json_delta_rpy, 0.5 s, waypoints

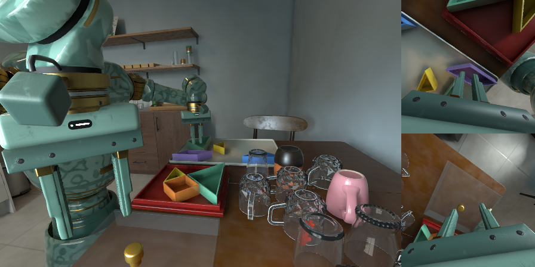R 564 -338 173, 0 -1 -100, -54 -84 1, 50. L 440 207 94, 0 0 -100, -84 -54 0, 18. Base. Camera 754 -465 310, -39 89 -25, 92 39 -5

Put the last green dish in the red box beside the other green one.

{"right": {"position": {"x": 0.0, "y": 0.1, "z": 0.2}, "rotation": {"roll": -0.1, "pitch": 0.0, "yaw": 0.0}}, "left": {"position": {"x": -24.4, "y": 168.2, "z": -17.6}, "rotation": {"roll": 0.4, "pitch": 0.1, "yaw": -21.6}}, "base": {"forward": 0.0, "left": 0.2, "turn_left": 0.0}}
